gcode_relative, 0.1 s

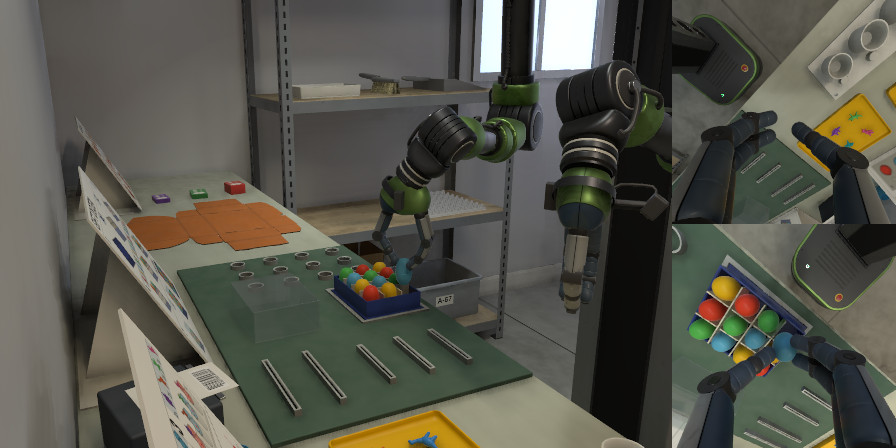R 382 -112 901, 0 -1 -100, -70 71 -1, 15, tips 0 -17 145, 12 15 147, -12 16 147. L 378 290 981, 0 0 -100, 77 64 0, 16, tips 0 17 146, 12 -16 146, -12 -16 146. Base. Camera 905 803 1266, -38 -88 -27, -92 40 -2

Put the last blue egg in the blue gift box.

T1 G91 G1 X0.1 Y-0.1 Z-6.9 A0.0 B0.0 C0.0 S0.6
T2 G91 G1 X0.0 Y0.0 Z0.0 A0.0 B0.0 C0.0 S15.4
